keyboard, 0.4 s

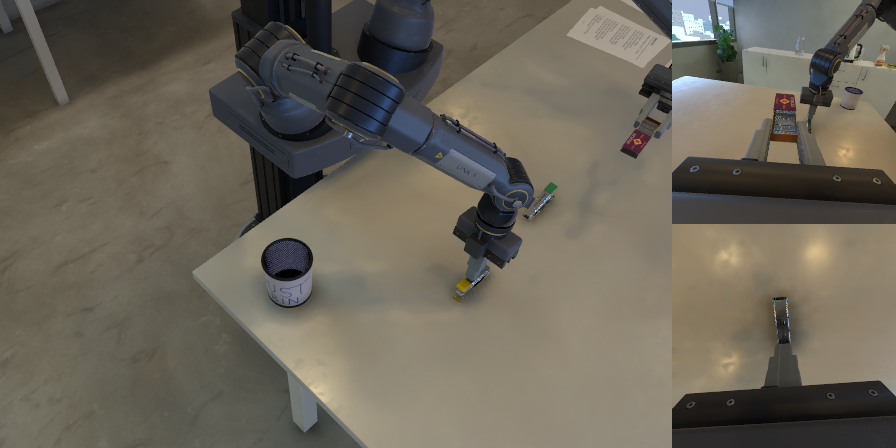R 257 1119 745, -12 98 -12, 71 0 -70, 0. L 570 924 934, -62 18 -76, -77 -1 63, 29. Base. Camera 1923, 0 79 61, 100 0 0

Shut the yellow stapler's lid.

R> a5 f12 s6 L> x6
